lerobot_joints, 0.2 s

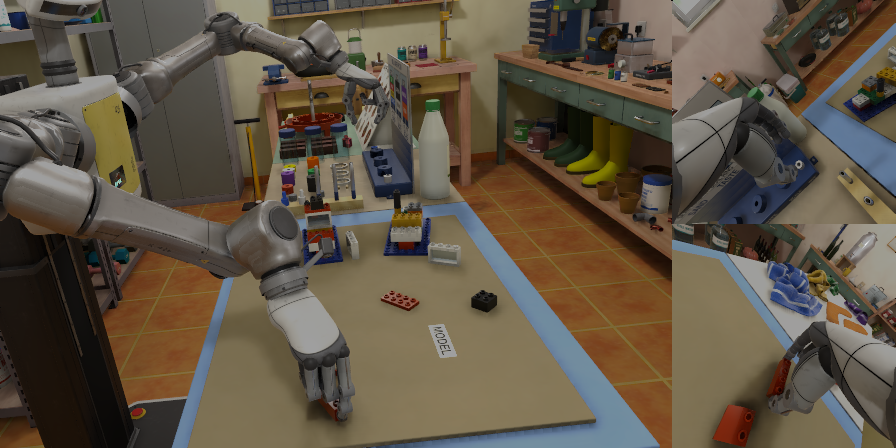R joints 69 94 -99 118 45 -69 121, 545 -572 35, 0 0 -100, 45 -89 0, 39, tips 12 12 134, 16 86 135, 7 47 77, -11 43 69. L joints 97 77 -92 114 74 -52 55, 684 271 228, 0 0 -100, -98 21 0, 44, tips 14 -21 134, 26 -81 135, 7 -81 135, -11 -44 71. Torso joints 677. Base. Camera 575 -1170 520, 0 93 -37, 99 -4 -9
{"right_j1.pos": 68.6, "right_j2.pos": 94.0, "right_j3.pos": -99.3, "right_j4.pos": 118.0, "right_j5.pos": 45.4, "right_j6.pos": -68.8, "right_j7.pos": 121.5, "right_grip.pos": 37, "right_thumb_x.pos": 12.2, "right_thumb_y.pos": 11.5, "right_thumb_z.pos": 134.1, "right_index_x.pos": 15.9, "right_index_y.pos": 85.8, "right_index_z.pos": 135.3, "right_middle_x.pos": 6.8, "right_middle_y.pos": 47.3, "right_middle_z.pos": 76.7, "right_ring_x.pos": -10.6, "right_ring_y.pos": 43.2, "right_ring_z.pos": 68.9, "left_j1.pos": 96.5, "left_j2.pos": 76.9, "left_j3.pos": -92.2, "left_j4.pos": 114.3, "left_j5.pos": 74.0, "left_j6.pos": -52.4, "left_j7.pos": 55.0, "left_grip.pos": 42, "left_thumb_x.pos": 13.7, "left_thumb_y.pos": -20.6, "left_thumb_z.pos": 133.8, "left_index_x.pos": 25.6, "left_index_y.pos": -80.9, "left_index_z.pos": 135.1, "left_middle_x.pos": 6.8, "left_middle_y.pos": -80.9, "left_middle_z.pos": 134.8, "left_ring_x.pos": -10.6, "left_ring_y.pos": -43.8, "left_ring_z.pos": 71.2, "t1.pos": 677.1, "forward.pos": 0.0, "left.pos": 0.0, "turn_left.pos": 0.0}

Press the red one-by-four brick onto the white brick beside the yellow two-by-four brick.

{"right_j1.pos": 70.7, "right_j2.pos": 93.8, "right_j3.pos": -97.5, "right_j4.pos": 120.1, "right_j5.pos": 47.4, "right_j6.pos": -71.5, "right_j7.pos": 119.4, "right_grip.pos": 23, "right_thumb_x.pos": 13.2, "right_thumb_y.pos": 35.5, "right_thumb_z.pos": 131.1, "right_index_x.pos": 17.9, "right_index_y.pos": 64.8, "right_index_z.pos": 132.3, "right_middle_x.pos": 6.8, "right_middle_y.pos": 47.3, "right_middle_z.pos": 73.7, "right_ring_x.pos": -10.6, "right_ring_y.pos": 43.2, "right_ring_z.pos": 65.9, "left_j1.pos": 96.5, "left_j2.pos": 76.9, "left_j3.pos": -92.2, "left_j4.pos": 114.3, "left_j5.pos": 74.1, "left_j6.pos": -52.4, "left_j7.pos": 55.0, "left_grip.pos": 42, "left_thumb_x.pos": 13.4, "left_thumb_y.pos": -20.0, "left_thumb_z.pos": 133.8, "left_index_x.pos": 25.8, "left_index_y.pos": -81.5, "left_index_z.pos": 135.2, "left_middle_x.pos": 6.8, "left_middle_y.pos": -80.8, "left_middle_z.pos": 134.8, "left_ring_x.pos": -10.7, "left_ring_y.pos": -44.1, "left_ring_z.pos": 70.5, "t1.pos": 677.1, "forward.pos": -0.1, "left.pos": -0.2, "turn_left.pos": 0.0}
